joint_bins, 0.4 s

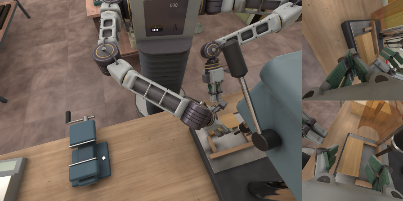R joints 86 5 -88 59 -59 63 -59, 623 200 1060, -16 66 -73, 97 23 -1, 86. L joints 114 61 -126 142 39 -80 14, 496 225 1038, 69 17 -70, 68 16 71, 0. Torso joints 391. Camera 848 -85 1655, -51 -1 -86, 4 100 -4

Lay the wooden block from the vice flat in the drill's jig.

128 128 128 129 128 128 129 195 128 128 128 128 128 128 128 0 128
